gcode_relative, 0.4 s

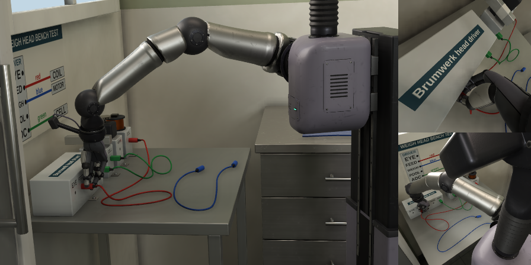R 613 -104 936, 26 39 -88, -35 -82 -46, 7, tips 9 32 103, 18 51 105, 4 52 105, -8 37 47. Base. Camera 571 1466 1418, -15 -96 -23, -99 16 -5

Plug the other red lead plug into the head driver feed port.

G91 G1 X-6.6 Y0.5 Z-2.0 A-0.5 B-1.0 C2.6 S0.0
M100 (thumb) -1.0 0.2 -1.4
M100 (middle) 0.1 0.8 1.7
M100 (base) 0.4 0.0 0.0
